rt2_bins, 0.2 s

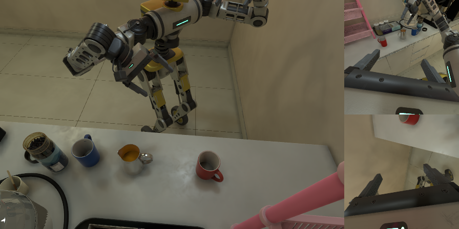R 392 -375 301, 42 53 -73, -25 -71 -66, 110. L 312 68 396, 23 -87 -43, -96 -14 -22, 110. Camera 778 -654 749, -44 41 -80, 65 76 2

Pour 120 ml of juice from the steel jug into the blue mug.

0 143 125 106 124 157 104 0 128 128 128 128 128 128 0
